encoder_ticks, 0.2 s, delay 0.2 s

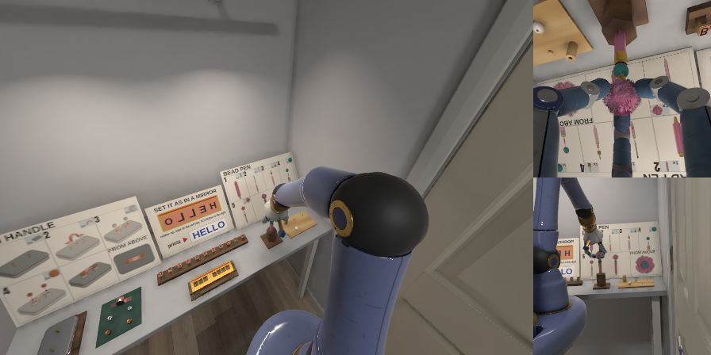R joints 17 9 21 124 -8 18 -53, 531 21 162, 49 4 -87, 41 87 26, 27, tips 0 -22 145, 18 11 145, -19 11 145. Torso joints 537. Base. Camera 26 135 729, 80 -14 -58, -18 -98 0
2247,2154,2286,3461,1961,2252,1450,27,0,-22,145,18,11,145,-19,11,145,537,0,0,2048

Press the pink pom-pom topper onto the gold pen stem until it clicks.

2253,2147,2293,3457,1972,2264,1440,13,0,-5,137,-4,-1,133,3,-2,132,537,0,0,2048
